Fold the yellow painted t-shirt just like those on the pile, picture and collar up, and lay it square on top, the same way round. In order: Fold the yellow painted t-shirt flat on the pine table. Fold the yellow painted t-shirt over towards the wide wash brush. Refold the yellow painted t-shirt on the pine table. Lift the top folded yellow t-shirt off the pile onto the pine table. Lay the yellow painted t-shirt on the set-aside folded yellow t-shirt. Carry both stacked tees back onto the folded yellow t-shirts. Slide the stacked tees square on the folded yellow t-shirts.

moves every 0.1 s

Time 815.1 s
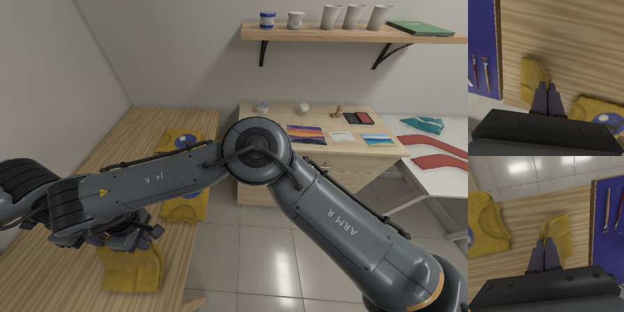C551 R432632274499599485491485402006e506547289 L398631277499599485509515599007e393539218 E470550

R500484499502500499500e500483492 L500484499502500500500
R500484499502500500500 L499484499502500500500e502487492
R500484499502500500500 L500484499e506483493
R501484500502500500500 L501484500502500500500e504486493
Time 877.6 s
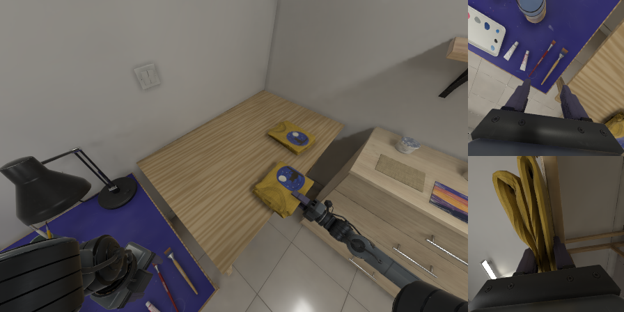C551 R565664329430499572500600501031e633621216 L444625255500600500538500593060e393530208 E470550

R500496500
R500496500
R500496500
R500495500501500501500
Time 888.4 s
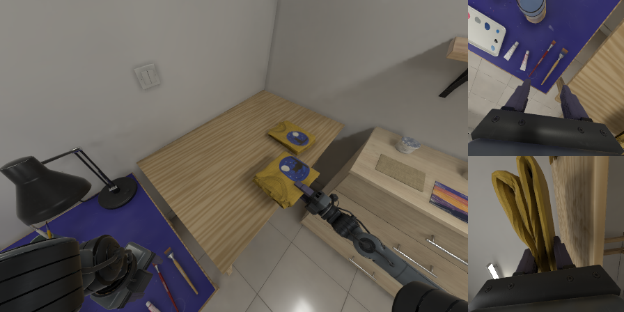C551 R563647331435497576498600502032e635617212 L444625255500600500538500593060e393530208 E470550

R499492505502502502500
R499493506502503502500
R500494507502504501500
R499494508501506501500
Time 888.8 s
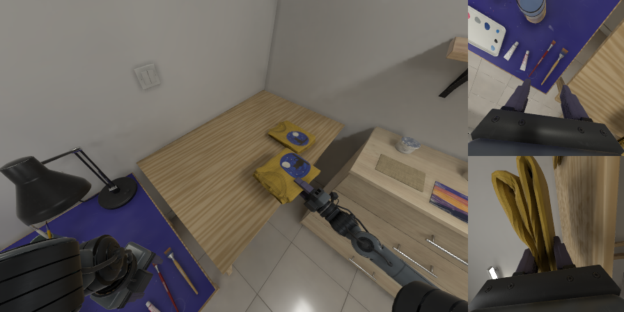C551 R563644334439496579498600503032e634619212 L444625255500600500538500593060e393530208 E470550

R500495508501508501500
R500495509502508501500
R499495510502508501500
R500496512501509501500
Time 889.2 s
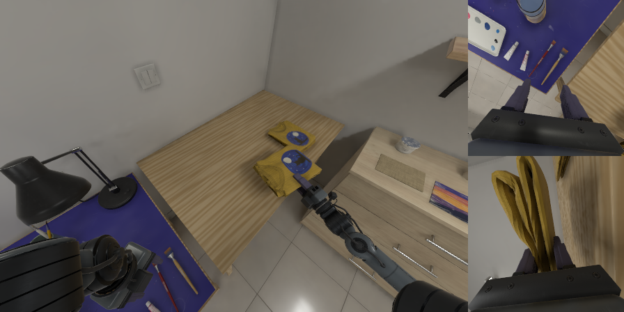C551 R563642338450496587498600503032e630623212 L444625255500600500538500593060e393530208 E470550

R500497513501509501500
R500497514502509501500
R500496515502509501500
R500497515501509500500
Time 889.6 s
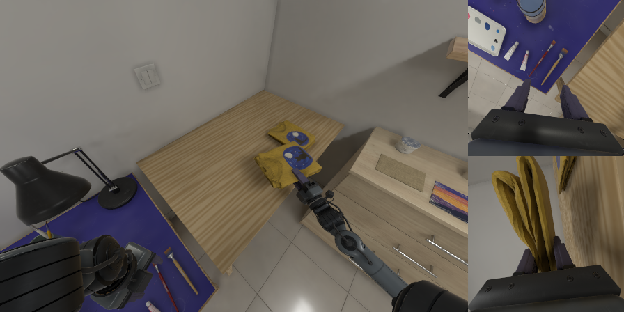C551 R563641345463496593498600503032e624630213 L444625255500600500538500593060e393530208 E470550

R501498515502509500500
R501498516502509501500
R500498517501509501500
R500498518501510500500
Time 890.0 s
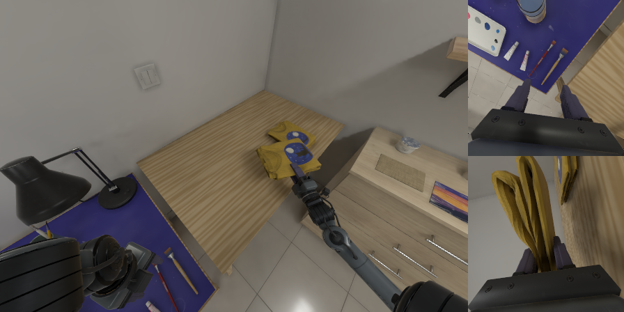C551 R564641352477497597499600503032e617638217 L444625255500600500538500593060e393530208 E470550

R501498518502511500500
R501498518502511500500
R501499518502511500500
R501499519502511500500
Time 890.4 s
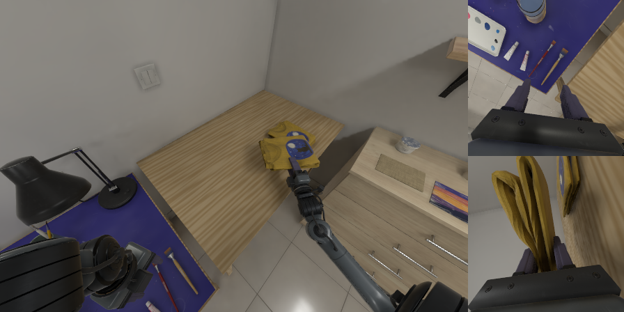C551 R564641359491496600500600504032e605646222 L444625255500600500538500593060e393530208 E470550

R500499519502511500500
R500498519502511500500
R500499519502511500500
R501499520501511500500
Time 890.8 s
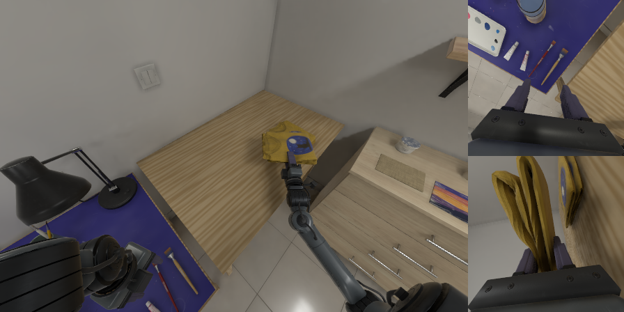C551 R565641367508496600501600504032e591653231 L444625255500600500538500593060e393530208 E470550

R500498520501511500500
R500498520502512500500
R500499520502511500500
R499500520502510500500
